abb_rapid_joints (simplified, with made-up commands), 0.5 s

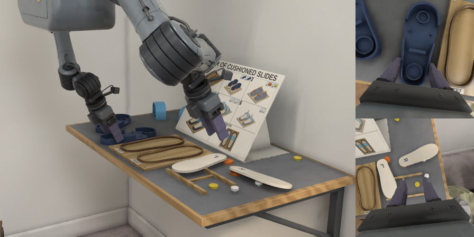R joints -26 63 -12 141 -44 -60 -78, 303 -283 960, 47 -1 -88, 0 -100 0, 42. L joints 38 57 -124 123 38 -63 -103, 235 231 824, 44 2 -90, 5 -100 0, 71. Torso joints 540. Base. Camera -494 -1353 1361, 51 82 -26, 85 -53 1
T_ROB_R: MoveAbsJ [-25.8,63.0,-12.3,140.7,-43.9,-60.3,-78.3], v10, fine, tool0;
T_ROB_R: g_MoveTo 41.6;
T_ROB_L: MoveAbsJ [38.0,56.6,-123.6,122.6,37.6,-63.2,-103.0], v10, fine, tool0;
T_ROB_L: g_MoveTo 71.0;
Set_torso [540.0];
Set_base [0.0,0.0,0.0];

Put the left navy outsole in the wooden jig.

T_ROB_R: MoveAbsJ [-25.9,63.2,-12.1,140.7,-44.0,-60.2,-78.2], v10, fine, tool0;
T_ROB_L: MoveAbsJ [41.9,53.7,-125.7,130.4,46.5,-71.7,-111.9], v150, fine, tool0;
T_ROB_L: g_MoveTo 59.0;
Set_base [-0.1,0.1,0.0];
